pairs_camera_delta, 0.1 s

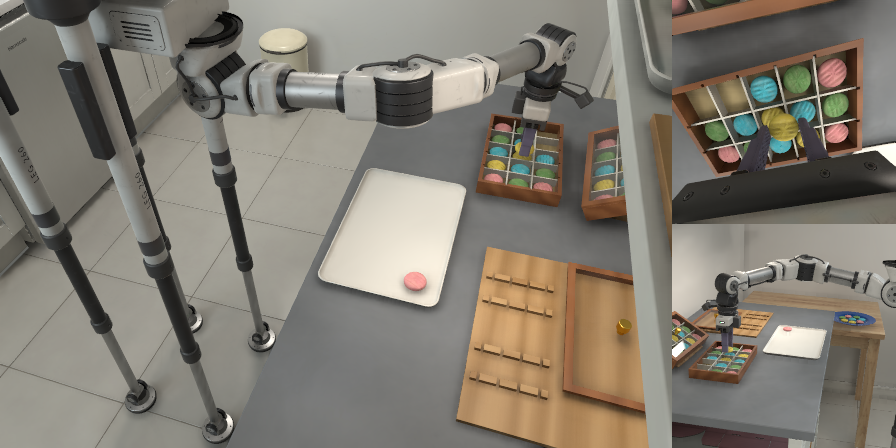R 407 -172 1170, 1 72 69, -31 66 -68, 40. Base. Camera 758, -2 -72 -69

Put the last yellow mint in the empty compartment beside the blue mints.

position x=+44 y=-20 z=+24 rotation rx=+0.0 ry=+0.0 rz=-0.7 grip=-3
